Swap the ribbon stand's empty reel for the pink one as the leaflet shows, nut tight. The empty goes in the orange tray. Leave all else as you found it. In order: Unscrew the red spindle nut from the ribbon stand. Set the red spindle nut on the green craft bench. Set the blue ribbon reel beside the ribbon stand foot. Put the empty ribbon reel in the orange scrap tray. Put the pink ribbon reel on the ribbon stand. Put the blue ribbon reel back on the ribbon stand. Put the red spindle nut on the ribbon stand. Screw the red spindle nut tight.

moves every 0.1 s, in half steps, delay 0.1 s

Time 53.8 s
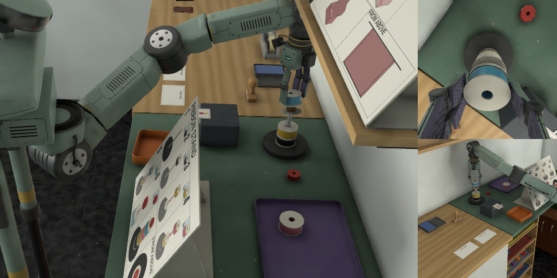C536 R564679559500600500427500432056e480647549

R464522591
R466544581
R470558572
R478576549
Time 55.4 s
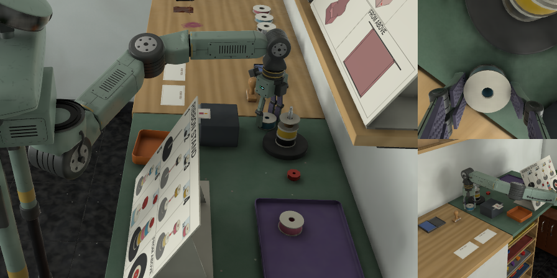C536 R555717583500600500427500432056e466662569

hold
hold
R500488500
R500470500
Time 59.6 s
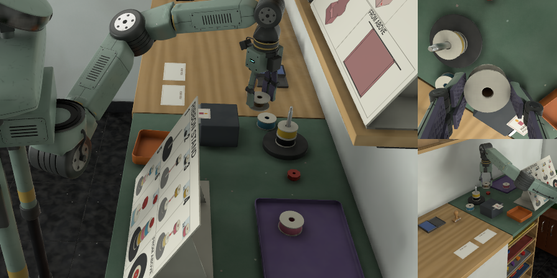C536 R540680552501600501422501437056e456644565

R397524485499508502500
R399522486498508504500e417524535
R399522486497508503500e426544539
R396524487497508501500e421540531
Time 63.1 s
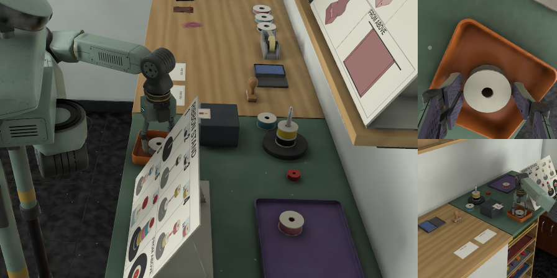C536 R475716543500600500409500458066e392664577

R505444502500502500511
R515418505
R538412508500502500500e545458498
R569428513500504500500e575462505
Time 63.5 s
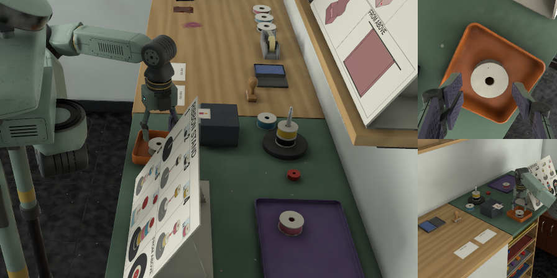C536 R477704543500600500409500458066e393659576

R593452508e597468508
R604474498500504500500e612482508
R609486485e623498508
R610496474502504501500e623498500
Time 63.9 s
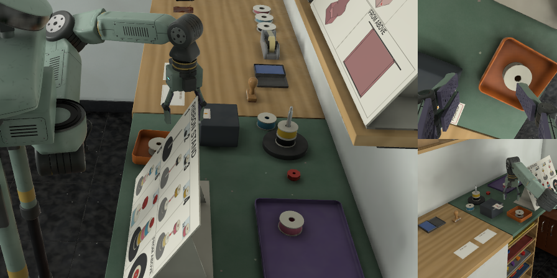C536 R495692545500600499408500461077e413652577

R607500466e613490487
R604504458501504498500
R598506447
R592510436502504496500
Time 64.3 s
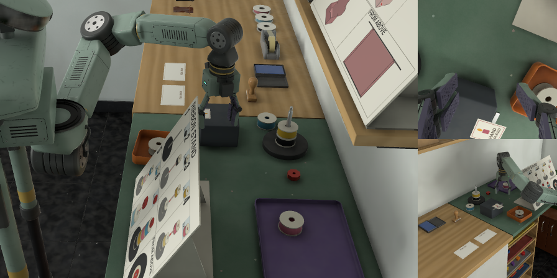C536 R517692538499600500407499463077e438651575

R584512423
R570514415501504498500
R560518408e584504458
R554520402499504497500
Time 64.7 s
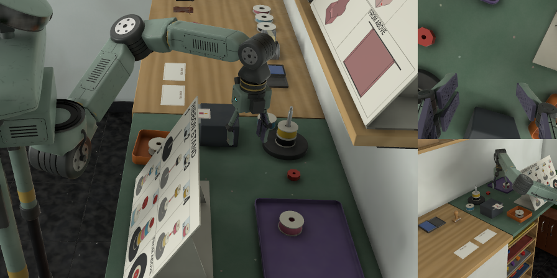C536 R535694522499600500406499466077e459649567

R551522400
R549520399499504497500
R548520401
R548522401501502498500
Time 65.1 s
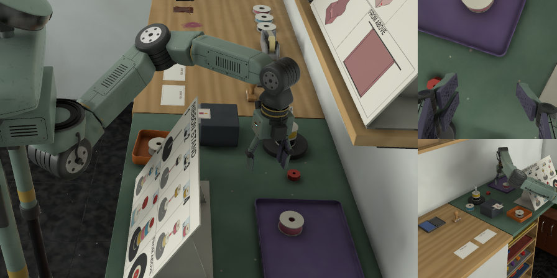C536 R546698501500600500405500468077e476650556

R547524405500504500500
R541526413
R533528431499504497500
R522526455
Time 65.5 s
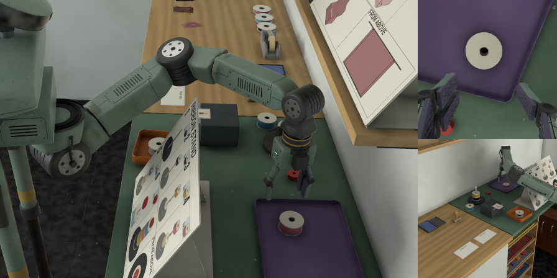C536 R556703481499600500404499470077e490652540

R512520477499502497500
hold
R501502498
R501500498500500500500
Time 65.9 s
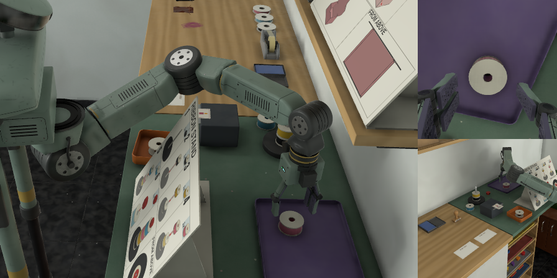C536 R559707475500600500404500472077e493654536

hold
hold
R500512496
R502526490
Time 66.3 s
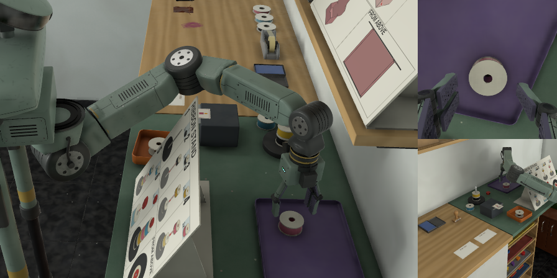C536 R560707474500600500404500472077e494654536

R502534490
R500532496500500500478e507520503
R500524500
R501516503
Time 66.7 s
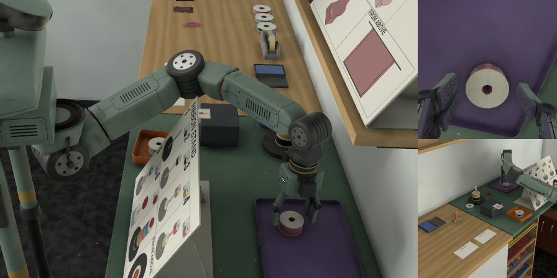C536 R560713473500600500404500472077e495657536

R500508500
hold
R500500500
R500500500500500500497
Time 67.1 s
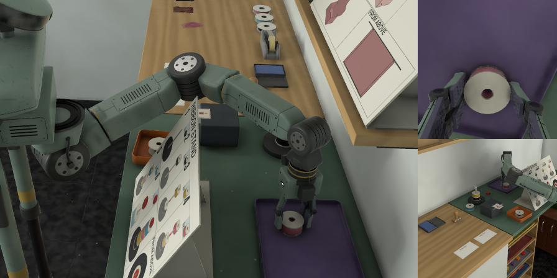C536 R560716473500600500404500472056e495658536

hold
R500500500
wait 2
R500480500
R499458502
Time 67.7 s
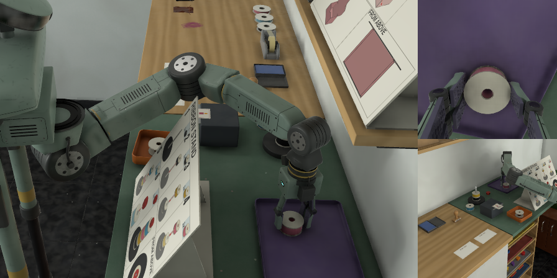C536 R560716473500600500404500472056e495658536

R500428509
R502410521
R504406541
R505420563
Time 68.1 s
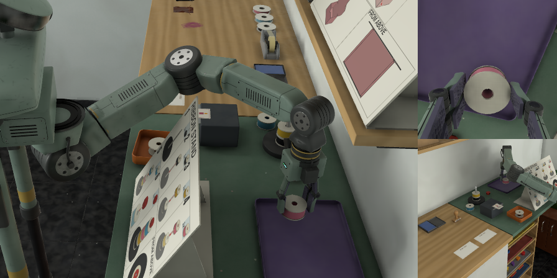C536 R560701475500600500404500472056e493652535

R507438584
R507456597
R510470607
R509480609
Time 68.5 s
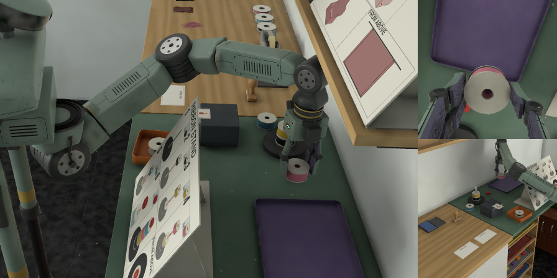C536 R561687492500600500404500472056e487647540

R509484609
R509482609
R509482609
R509484609
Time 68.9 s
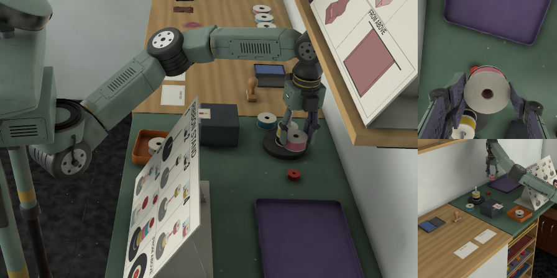C536 R563683516500600499404500472056e482647547

R507484608
R508484606
R509488603
R508494591
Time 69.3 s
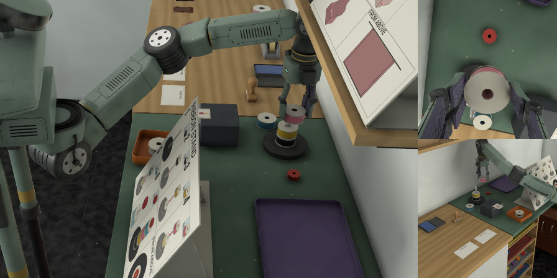C536 R565679540500600499404500472056e480648550

R506502566
R504508541
R503508517
hold
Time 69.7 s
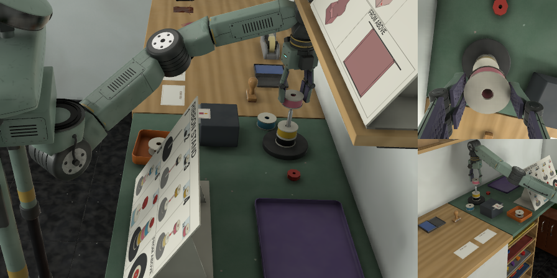C536 R566679555500600499404500472056e481649549

R501500498
hold
hold
R501506498
